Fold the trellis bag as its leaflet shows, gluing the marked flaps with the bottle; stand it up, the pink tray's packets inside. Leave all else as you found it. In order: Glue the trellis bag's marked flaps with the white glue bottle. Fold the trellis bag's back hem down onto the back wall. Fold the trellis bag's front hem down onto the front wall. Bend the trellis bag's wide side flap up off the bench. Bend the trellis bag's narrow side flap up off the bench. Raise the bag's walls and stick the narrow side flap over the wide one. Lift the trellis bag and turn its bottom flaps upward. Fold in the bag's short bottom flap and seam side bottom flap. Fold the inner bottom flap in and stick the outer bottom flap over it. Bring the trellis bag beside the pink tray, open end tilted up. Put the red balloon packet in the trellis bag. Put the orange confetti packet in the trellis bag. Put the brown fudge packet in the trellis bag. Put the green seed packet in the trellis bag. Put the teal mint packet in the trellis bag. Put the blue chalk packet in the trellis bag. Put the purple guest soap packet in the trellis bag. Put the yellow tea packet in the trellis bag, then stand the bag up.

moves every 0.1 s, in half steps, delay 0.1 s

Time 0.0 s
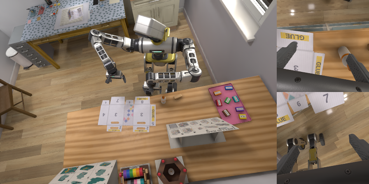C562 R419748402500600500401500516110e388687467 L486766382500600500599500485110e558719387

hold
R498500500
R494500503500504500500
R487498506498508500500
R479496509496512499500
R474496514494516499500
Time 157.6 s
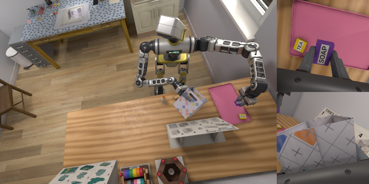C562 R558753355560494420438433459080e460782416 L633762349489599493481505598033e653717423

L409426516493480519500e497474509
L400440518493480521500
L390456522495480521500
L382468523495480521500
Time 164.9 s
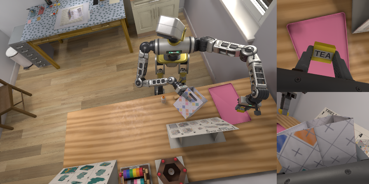C562 R558753356560494420438433459080e460782416 L633765337492599493403494525042e645712414

L404426548484534513500
L395444551482534511500
L385460555481534509500e515494528
L378470560479534509500e509494521
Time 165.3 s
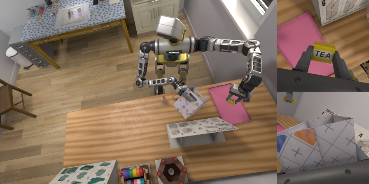C562 R558753355560494420438433459080e460782416 L611746348479596484415490552042e650710421

L376476560479532509500e506494515
L376478562480532511500e501494506
L376480560480534511500e493488497
L379484556481532509500
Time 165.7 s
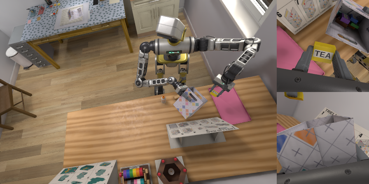C562 R558753355560494420438433459080e460782416 L586740360468591475431495572042e651708425

L396506533487524506500
L417534503493514505500
L436556480
L447562472
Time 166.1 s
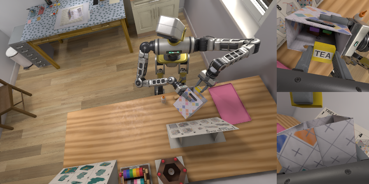C562 R558753356560494420438433459080e460782416 L566740368460587472444500583042e647705420

L455558471
L466546475e473498468
L482526487
L493508497
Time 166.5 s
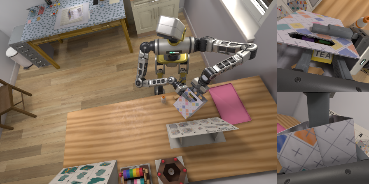C562 R558753355560494420438433459080e460782416 L554753362459587473445500583042e641705411

hold
L500500500
L500500500500500500511
hold
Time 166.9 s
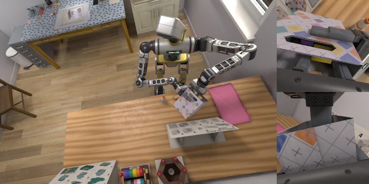C562 R558753355560494420438433459080e460782416 L553754361459587473445500583042e640705410

L504494501
L523470515
L541444528
L552432534
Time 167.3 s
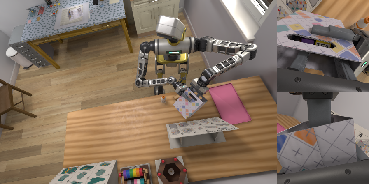C562 R558754355560494420438433459080e460782416 L555752362459587473445500583053e641705412

R504496501502500498500 L556432532500500500540
R523480504513500480500e532508497 L563436524498500502540
R544466507524498462500 L572440517497498505540
R554472512531498453500 L579444510497498505511
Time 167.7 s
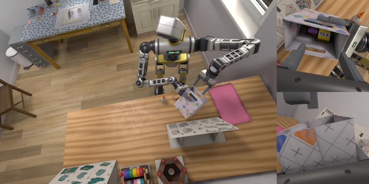C562 R559753355560494420437435458080e462782416 L565739368458586472445500583074e650706423

R554486510533498452500 L578446506497496505500
R552504510533498452500 L580446506497496505500
R548520511532496456500 L576448506497498505500
R538542508525498466500 L547468505
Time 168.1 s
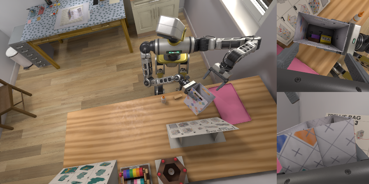C562 R570748357559492419421471446080e480790421 L582727370456584469443500582100e656712432

R525554506516498475500e531530552
R512550502508500487500 L500500498e499492504
R504534501503500495520 L498500498500498500500
R500516502
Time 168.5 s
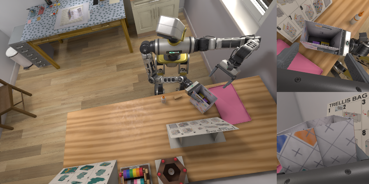C562 R577757359558491419419499442080e488796432 L590722371454583468443500582100e657712435

R500506500500500502500
R500502500
hold
hold
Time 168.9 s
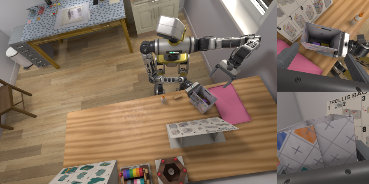C562 R578760359558491419418500442100e488797433 L590722371454583467442500581100e657712435

R498498502
R493492507
R488482516
R483458523
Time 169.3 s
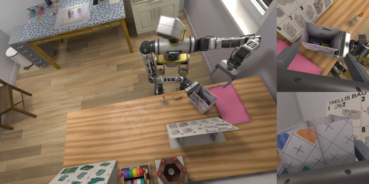C562 R577760360558491419418500442100e487797433 L590722371454583467442500581100e657712435

R482434527
R480422527
R480418527e505478465
R480418527e510474462
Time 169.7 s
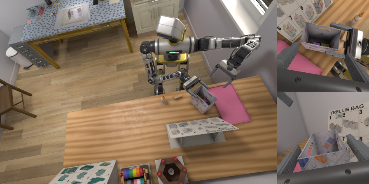C562 R573746366558491419418500442100e486795429 L590722371454583467442500581100e657712435

R482422525
R488452516
R497482507
hold
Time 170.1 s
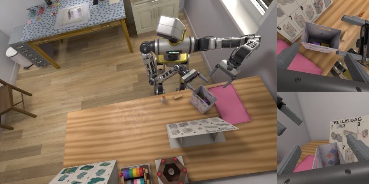C562 R570733370558492419418500442100e489790423 L590722371454583467442500581100e657712435

hold
hold
hold
hold
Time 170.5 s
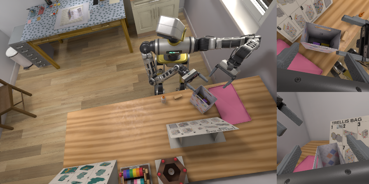C562 R570733370558491419418500442100e489790423 L590722371454583467442500581100e657712435

hold
hold
hold
hold
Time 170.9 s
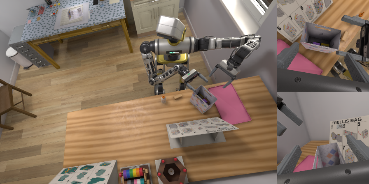C562 R570733370558491419418500442100e489790423 L590722371454583467442500581100e657712435

done
